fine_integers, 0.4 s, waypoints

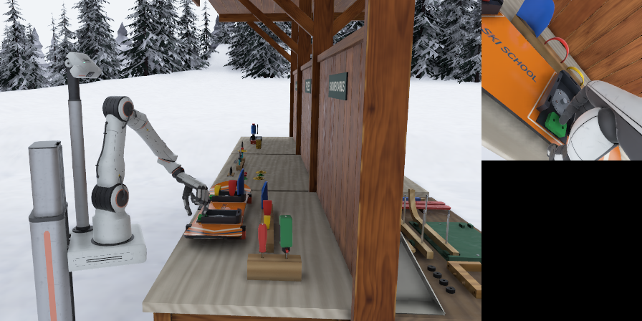R 449 191 87, -4 -25 -97, 92 -40 6, 26, tips 21 33 177, 20 99 177, 9 61 105, -14 57 94, -30 55 85. Base. Camera 46 -1780 677, 30 94 -17, 95 -30 0
44911,19131,8671,24717,16057,-2563,2637,2112,3260,17667,2049,9944,17733,883,6109,10506,-1382,5693,9396,-3009,5525,8469,0,0,0

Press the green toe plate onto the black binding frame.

45181,19213,8520,24795,16237,-2736,2823,2113,3161,17667,2102,10193,17853,860,6145,10558,-1392,5790,9259,-2972,5518,8470,23,57,1
